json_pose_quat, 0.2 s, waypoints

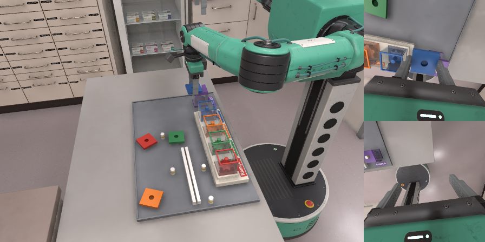R 416 -268 316, 0 0 -100, 0 -100 0, 110. L 517 42 127, 1 -1 -100, -1 -100 1, 55. Base. Camera 709 896 716, -12 -74 -66, -98 19 -3
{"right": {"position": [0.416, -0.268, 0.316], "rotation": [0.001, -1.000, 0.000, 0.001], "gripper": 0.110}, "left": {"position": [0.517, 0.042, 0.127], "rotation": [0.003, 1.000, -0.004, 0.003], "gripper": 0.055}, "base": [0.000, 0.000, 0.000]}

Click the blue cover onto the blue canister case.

{"right": {"position": [0.416, -0.269, 0.316], "rotation": [0.000, -1.000, 0.000, 0.001]}, "left": {"position": [0.487, 0.120, 0.126], "rotation": [0.000, 1.000, 0.001, 0.001], "gripper": 0.044}}
